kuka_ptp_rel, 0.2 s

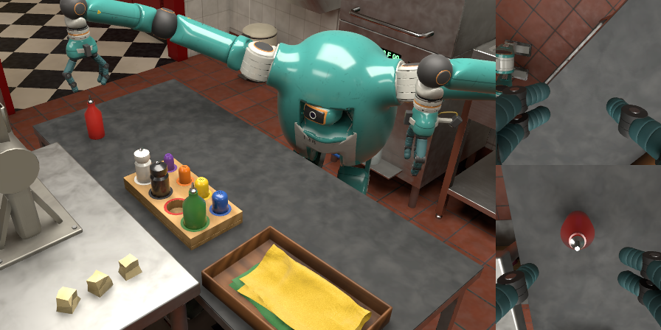R joints 122 118 -78 63 -84 112 4, 343 -691 189, 0 1 -100, -87 50 0, 70, tips 0 -44 145, 12 43 146, -12 43 146. L joints 134 90 -76 113 -64 102 65, 437 268 185, 1 0 -100, 98 17 1, 49, tips 0 34 145, 12 -33 146, -12 -33 146. Torso joints 360. Base. Camera 1552 228 902, -78 -26 -57, -33 95 0

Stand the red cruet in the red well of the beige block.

R: PTP_REL {A1 -0.27, A2 -0.30, A3 0.13, A4 -1.62, A5 -0.47, A6 -0.01, A7 -1.42}
R: GRIP(70.3)
L: GRIP(49.4)
